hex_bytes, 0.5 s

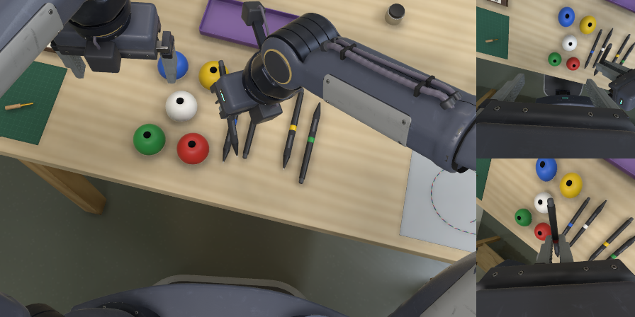R -7 723 315, -36 93 9, 87 29 40, 11. L -146 606 318, 0 100 0, 100 0 -6, 110. Camera 1635, 0 95 31, 100 0 0

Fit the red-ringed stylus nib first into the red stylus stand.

84F68779A92CAD94DBFFF800800800800800800000
